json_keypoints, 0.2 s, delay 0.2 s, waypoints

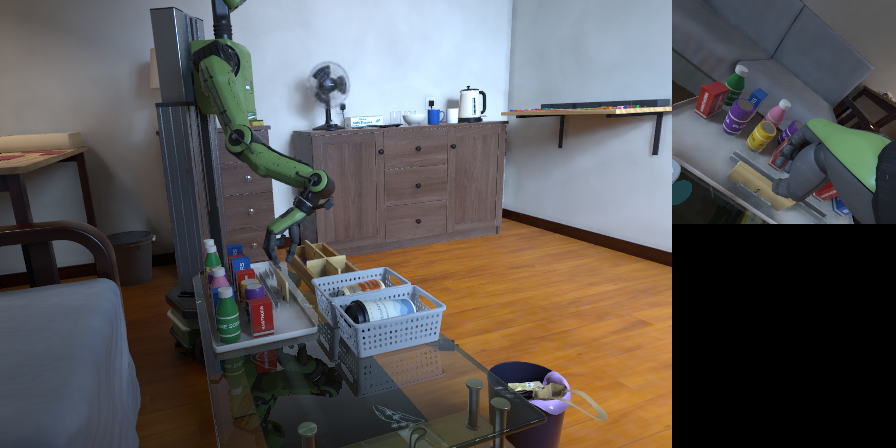R 346 -520 532, -9 0 -100, -88 -46 8, 16, tips 15 31 125, 23 62 125, 6 62 125, -10 40 66. Base. Camera 653 -1639 903, -14 96 -24, 99 13 -4
{"arm": {"points": [356.3, -519.7, 651.1, 361.8, -511.3, 530.2, 330.1, -527.8, 532.9], "thumb": [15.0, 31.5, 124.9], "index": [23.2, 62.3, 125.1], "middle": [6.3, 62.4, 125.4], "ring": [-9.8, 40.1, 66.2]}, "base": [0.0, 0.0, 0.000]}

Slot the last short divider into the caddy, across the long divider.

{"arm": {"points": [357.2, -519.4, 633.7, 362.5, -511.4, 512.8, 330.6, -528.1, 515.7], "thumb": [15.1, 30.9, 124.8], "index": [23.2, 62.4, 125.0], "middle": [6.2, 60.8, 124.8], "ring": [-9.9, 40.0, 65.4]}}
